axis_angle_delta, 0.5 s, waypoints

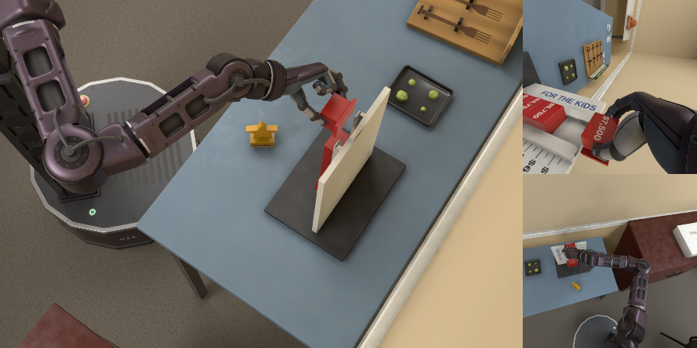R 536 -398 341, 57 -57 -59, 71 71 0, 40, tips 13 9 105, 20 62 105, 6 62 105, -9 36 47, -18 35 43. Base. Camera 354 -907 1360, 4 37 -93, 98 -18 -3

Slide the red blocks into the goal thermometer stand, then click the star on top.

position: 1.1 -0.8 -0.4; rotation: -0.38 -0.43 -0.82 1.3; gripper: 2.6; thumb: 0.1 2.6 -0.5; index: -0.2 -1.3 -0.3; middle: -0.1 -1.3 -0.4; ring: 0.0 0.0 0.0; little: 0.0 0.0 0.0
base: 0.0 0.0 0.0
